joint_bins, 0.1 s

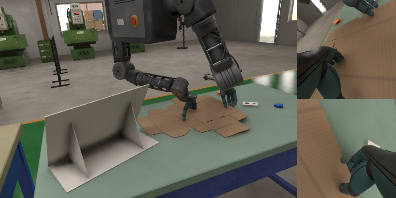R joints 11 24 -43 96 2 -93 34, 400 -208 29, -43 -38 -82, 90 -9 -44, 23, tips 15 29 125, 21 67 126, 4 67 126, -12 59 119. L joints -7 -1 -74 87 -46 -91 91, 208 -92 8, 1 8 -100, -96 -29 -4, 96, tips 16 25 115, 21 -119 116, 4 -121 117, -13 -120 114. Torso joints 504. Base. Camera -646 -819 521, 58 74 -35, 77 -64 -7

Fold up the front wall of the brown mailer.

127 131 132 130 138 133 120 22 128 128 128 128 127 128 128 127 128 128 129 128 128 128 131 128 133 129 125 255 128 128 128 128 128 128 128 128 128 128 128 128 128 128 128 128
